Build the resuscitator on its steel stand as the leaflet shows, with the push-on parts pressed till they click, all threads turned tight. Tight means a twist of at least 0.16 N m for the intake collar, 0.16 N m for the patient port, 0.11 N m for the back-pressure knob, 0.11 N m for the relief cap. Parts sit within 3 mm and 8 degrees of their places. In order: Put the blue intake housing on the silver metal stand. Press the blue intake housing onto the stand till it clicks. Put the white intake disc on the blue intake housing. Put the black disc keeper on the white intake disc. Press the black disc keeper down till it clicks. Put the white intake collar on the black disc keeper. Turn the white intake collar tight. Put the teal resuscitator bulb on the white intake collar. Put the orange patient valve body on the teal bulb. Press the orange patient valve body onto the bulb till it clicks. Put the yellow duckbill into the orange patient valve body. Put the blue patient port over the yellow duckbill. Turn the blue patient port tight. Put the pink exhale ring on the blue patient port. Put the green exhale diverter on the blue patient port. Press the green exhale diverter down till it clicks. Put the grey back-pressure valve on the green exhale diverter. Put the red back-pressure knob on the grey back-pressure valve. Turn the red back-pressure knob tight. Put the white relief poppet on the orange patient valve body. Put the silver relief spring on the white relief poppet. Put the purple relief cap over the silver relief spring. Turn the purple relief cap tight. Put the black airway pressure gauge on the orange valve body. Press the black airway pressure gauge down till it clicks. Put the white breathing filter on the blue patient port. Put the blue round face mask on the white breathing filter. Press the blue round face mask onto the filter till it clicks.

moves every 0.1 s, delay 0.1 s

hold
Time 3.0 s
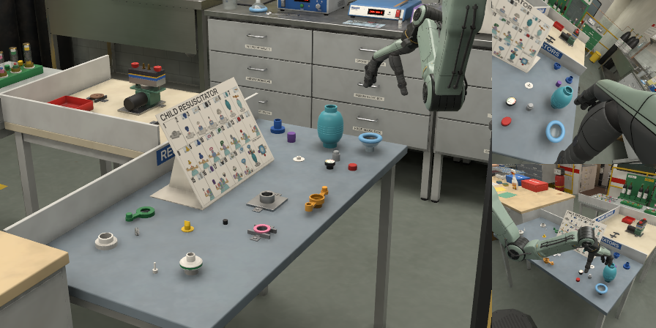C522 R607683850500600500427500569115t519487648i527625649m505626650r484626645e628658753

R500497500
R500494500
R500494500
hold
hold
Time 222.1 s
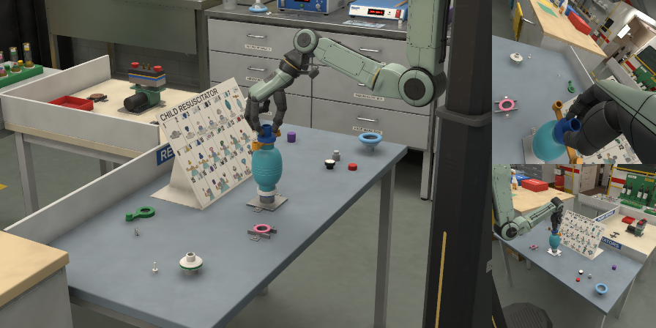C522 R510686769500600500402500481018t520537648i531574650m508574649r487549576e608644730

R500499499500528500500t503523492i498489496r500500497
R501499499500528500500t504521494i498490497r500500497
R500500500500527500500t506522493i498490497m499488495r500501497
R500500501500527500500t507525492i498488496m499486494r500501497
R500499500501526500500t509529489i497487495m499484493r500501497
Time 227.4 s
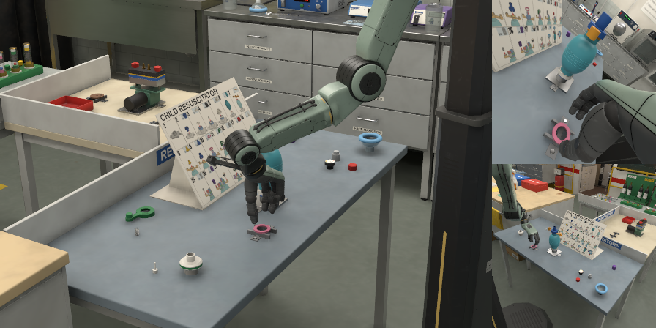C522 R505728722500600500552500585054t519519649i531592650m508593650r487548580e567637719

hold
R500501500
R500506500
R501512501
R501515501
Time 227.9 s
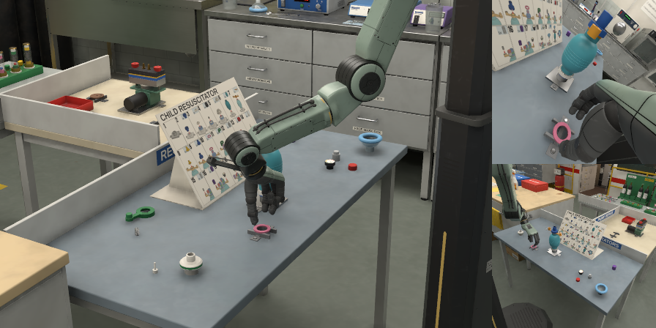C522 R505729722500600500552500585054t519519649i531592650m508593650r487548580e566636719

R500515500
R499512500
R500510500
R500508500
R500505500
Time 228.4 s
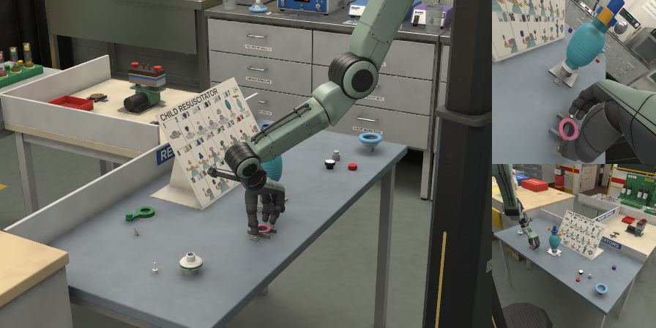C522 R505737722500600500552500585054t519519649i531592650m508593650r487548580e561633717

hold
hold
Rt500503500i500498500m500497500
Rt500507500i500495500m500494500
Ri500494500
Rt500505500i500494500m500494500
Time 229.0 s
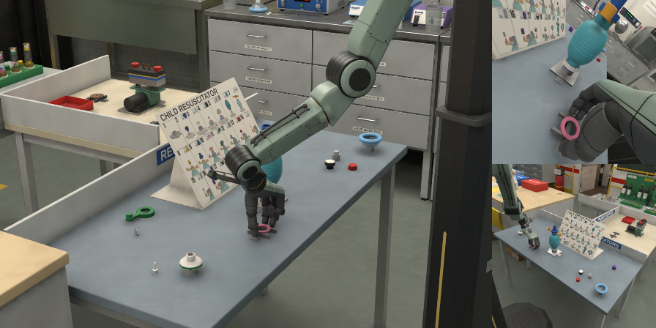C522 R505738722500600500552500585049t519522649i531591650m508590650r487548580e560633717

Rt500504500i500494500m500494500
Rt500499500i500494500m500494500
R500501500t500502500i500499500m500498499
Rt500507498i500498499m500498498r500500498
Rt501509498r500500496
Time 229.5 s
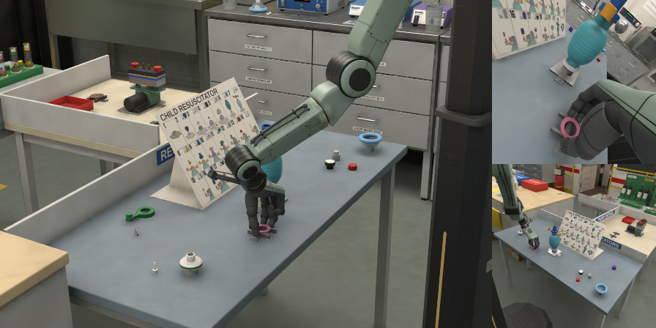C522 R505738722500600500552500585040t519524649i531584650m508584651r487548580e560633717

Rt501509498i500497499m500496499
Rt501507499i499496499r500500496
Rr500500497
Rr500500497
Rr500501497
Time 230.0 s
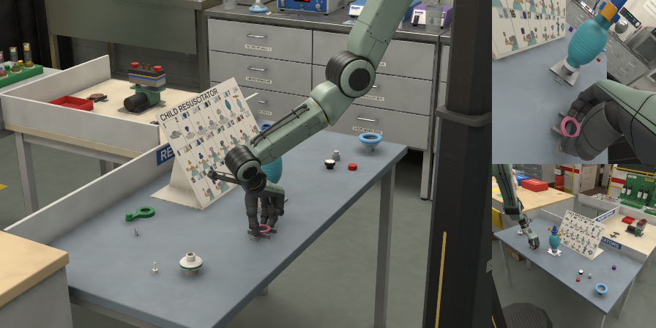C522 R505738722500600500552500585039t520526648i531584650m508584650r487548574e560633717

R500498500
R500495500
R501493500r500501498
R501493500
R500493500
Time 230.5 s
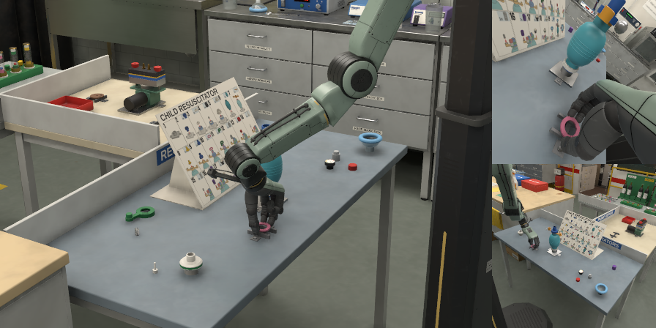C522 R505736722500600500552500585039t520526648i530584650m508584650r487549571e562634717

R499493500
R500491500500499500500
R500489500500498500500
R500486501500497500500
R500482502500496500500
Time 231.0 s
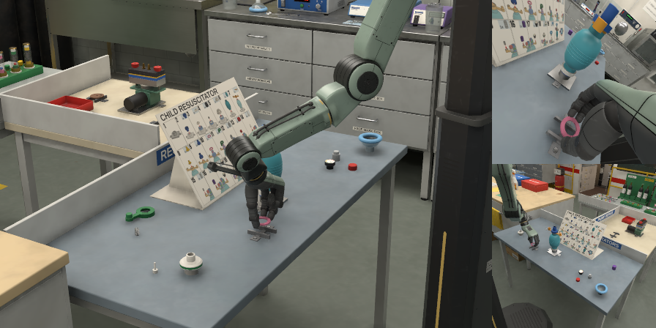C522 R505731722500600500551500586039t520526648i530584650m508584650r487550570e566636719

R501475503500493500500
R501467504500490500500
R501462507500488500500
R501460510501486500500
R501459513501483500500
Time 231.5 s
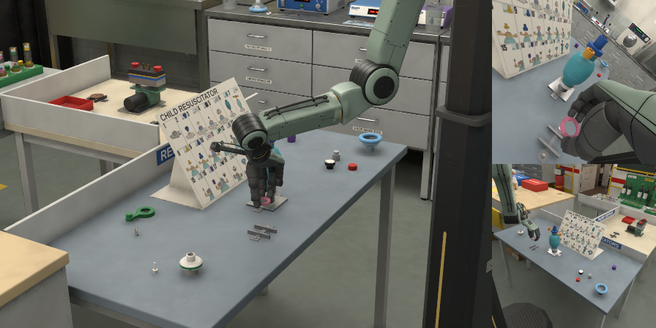C522 R505716724500600499537501593039t520526648i530584650m508584650r487550570e577640722

R502458516500481500500
R502458521500479500500
R502459525501478500500
R503460528501478500500
R503463531501479500500
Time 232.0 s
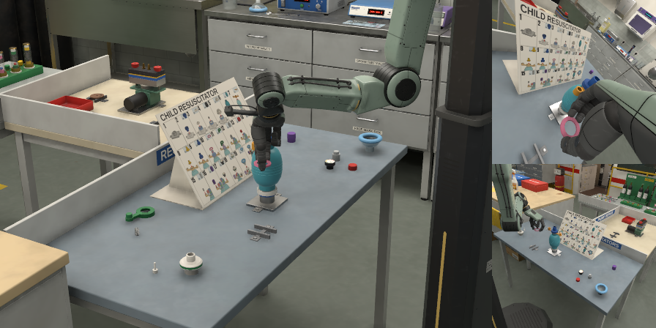C522 R506693734500600499501501600039t520526648i530584650m508584650r487550570e592644729

R503466535501479500500t499508499i500497500r500501499
R503469539501479500500
R504475541501481501500
R504482543501484501500
R504492541501487500500
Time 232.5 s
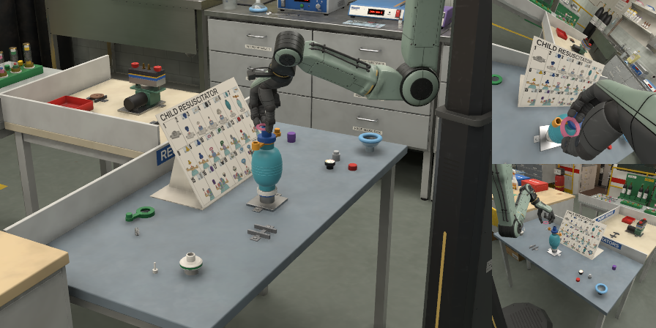C522 R508675753500600499462501593039t519526649i531584650m508584650r487551569e605645732

R503506533501490500500
R502518522501494501500
R501520510
R500516502
R500509499500500500500
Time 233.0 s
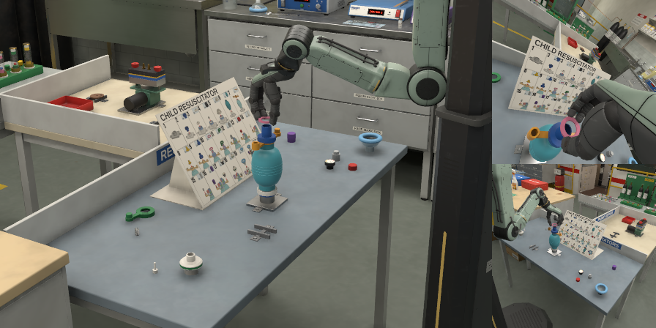C522 R510678768500600500448500585038t519526649i531584650m508584650r487551569e611644731

Rt501507499
hold
hold
R499500501
hold
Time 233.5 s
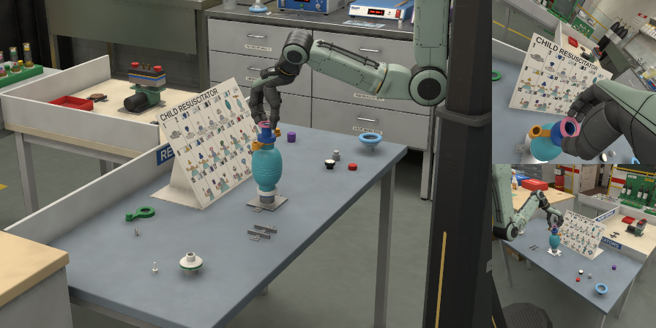C522 R510680768500600500448500585039t519526649i531584650m508584650r487551569e612644731

R499502501
R500504500
R500504500
R500504500
hold
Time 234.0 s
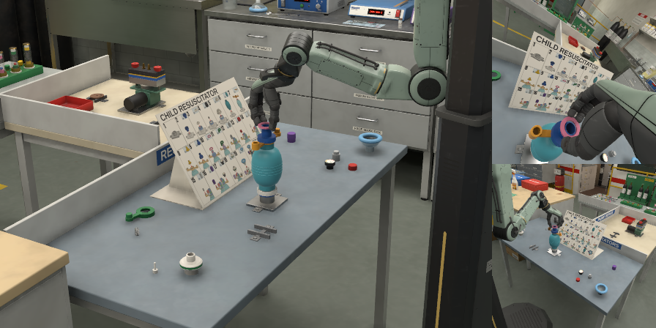C522 R510682769500600500448500585039t519526649i531584650m508584650r487551569e612644731

hold
hold
R500501500
R500506500
R500511500
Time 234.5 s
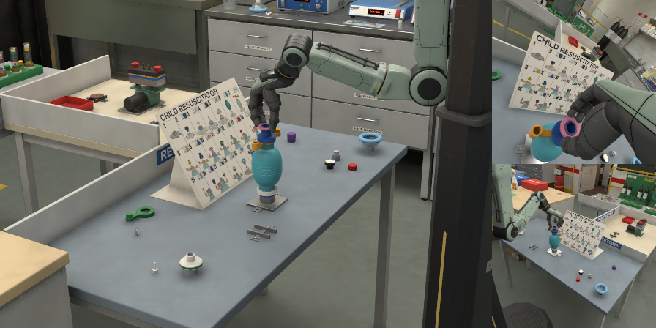C522 R510682769500600500448500585039t519526649i531584650m508584650r487551569e612644731

R500511500t502508499
R500509500
R500506500
R500505500
hold
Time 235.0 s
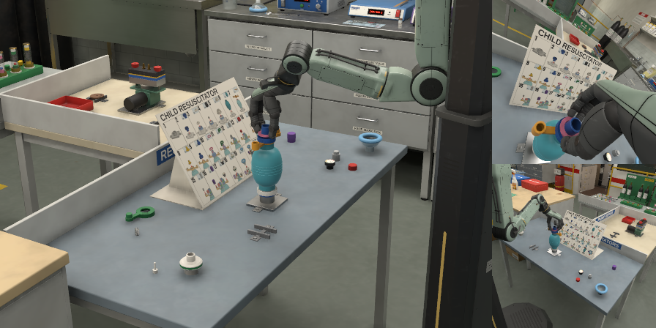C522 R510687769500600500448500585038t520526649i531584650m508584650r487551569e613644731

hold
Rt500506499m500498500
Rt500502500i500499500m500499500
Rt500499500i500501500m500501500
hold
Rt500499500i500502500m500502500
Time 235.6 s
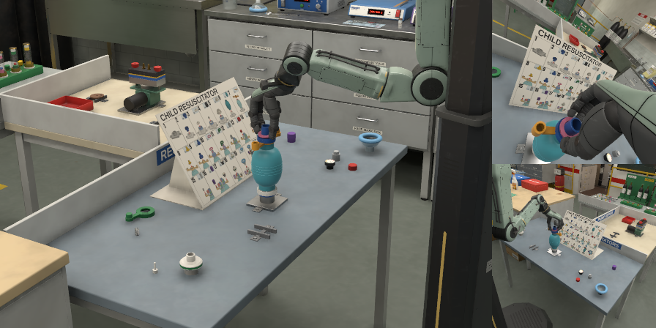C522 R509688769500600500448500585040t520525649i531584650m508584649r487551569e613644731

hold
Rt500497500i500504500m500505501
Rt500496500i500506500m500508501r500499503
Rt500497500i500505500m500509502r500499506
Ri500502500m500505501r500499506
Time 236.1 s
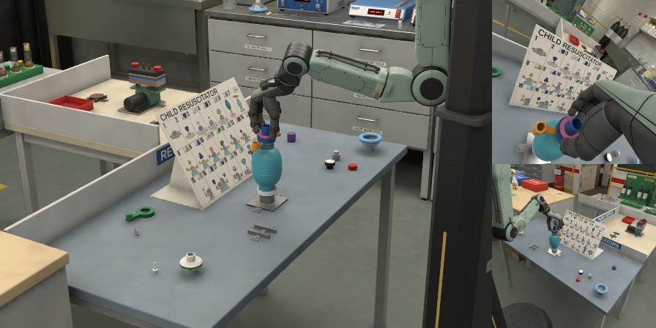C522 R510688769500600500448500585046t520523649i531589650m508587649r487551569e613644731

Rm500501500r500499506
Rm500498500r500499505
Rr500499504
Rm500499500
hold
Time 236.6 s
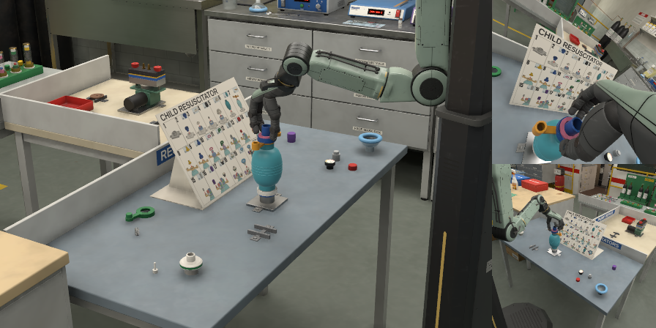C522 R510688769500600500448500585051t520521649i531591650m508591650r487549579e613644731

R500498500t500499500i500501500m500501500
R499490500t500496500i500505500m500505500
R496480499t500495500i500506500m500506500
R484475497500499500500
R470475495
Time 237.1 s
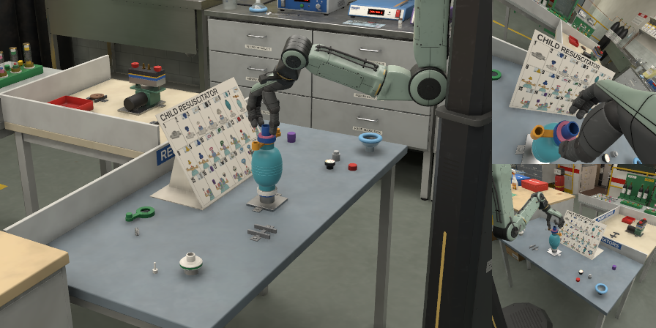C522 R508682768500600500448500585059t520517649i531596650m508596650r487549579e612644731

R458480493500498500500t500499500
R452486492
R450490492500498500500
R450492492500497500500
R449495492500497500500
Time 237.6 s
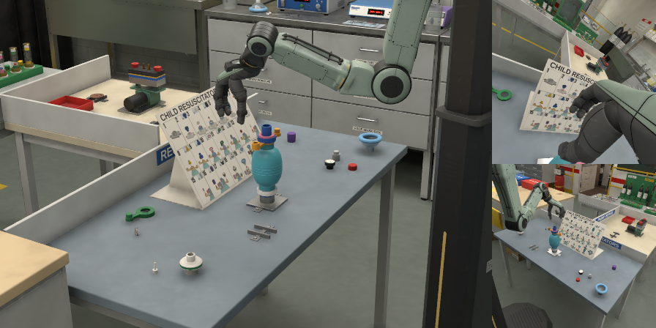C522 R484673764500600500445500583062t520516649i531597650m508597650r487549579e588643734

R449497492500498501500
R449499491500498501500
R449500491500497501500
R450502492500497501500
R450504492500497501500
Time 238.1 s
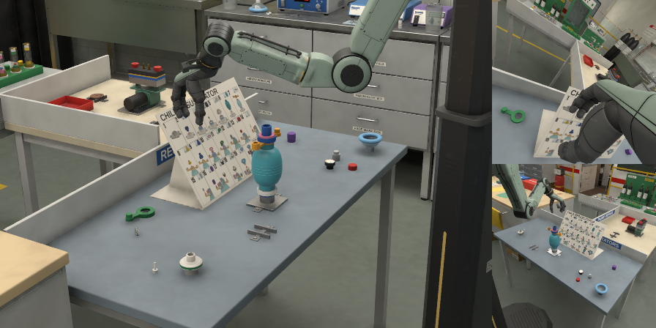C522 R455673759501600500441501581062t520516649i531597650m508597650r487549579e563636734

R453506492
R456508493500498501500
R460511494
R466513494500499502500
R472515495500499502500
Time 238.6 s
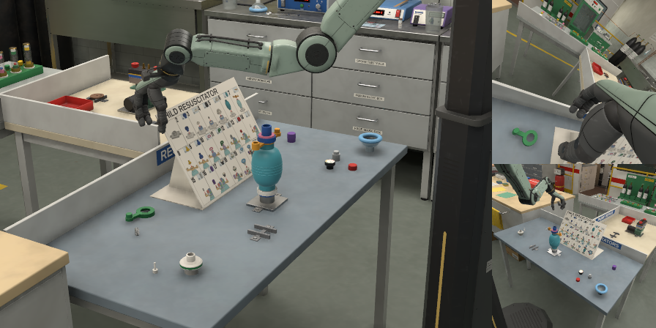C522 R431677756501600500438501578062t520516649i531597650m508597650r487549579e540622733

R480518497
R488518498
R495512499
hold
hold
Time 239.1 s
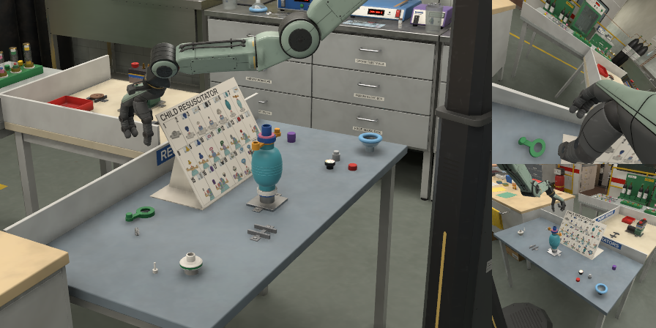C522 R423684754500600500437500578062t520516649i531597650m508597650r487549579e530612733

hold
hold
hold
R500504500e500504500
R500510500e500510500
R500515500e500516500
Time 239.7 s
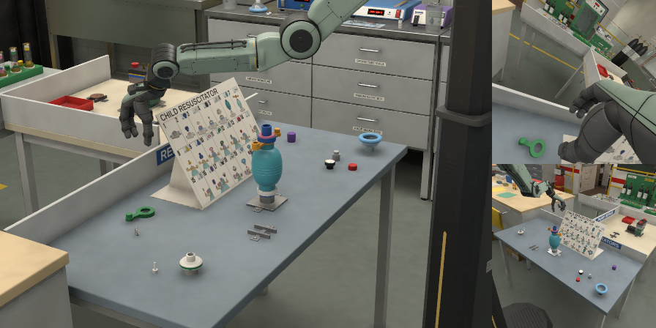C522 R423685754500600500437500578062t520516649i531597650m508597650r487549579e530613733

R500519500e500520500
R500524500e500521500
R500527500e499520500
R500524500e499520500
R501520500e500521500
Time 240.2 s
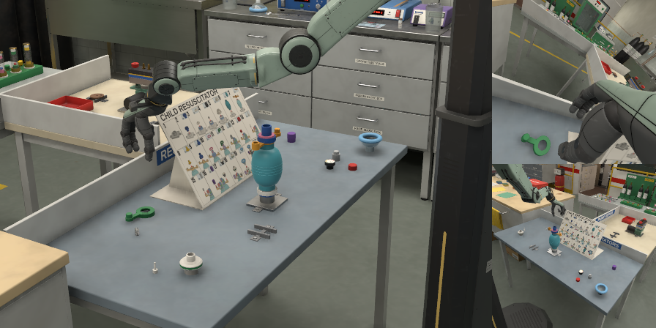C522 R423697754500600500437500578062t520516649i531597650m508597650r487549579e530623733

R500519501e501520500
R500520501e500520500
R500521500e500521500
R500521500e500521500
R500520500e500521500
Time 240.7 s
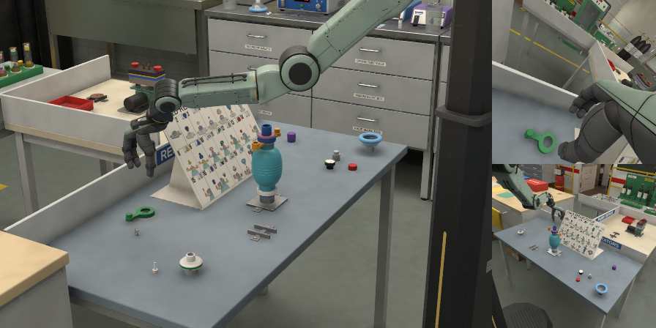C522 R423709754500600500437500578062t520516649i531597650m508597650r487549579e530635733

R500519500e500521500
R500520500e500521500
R501521500e500521500
R500519500e501520500
R500518500e500520500
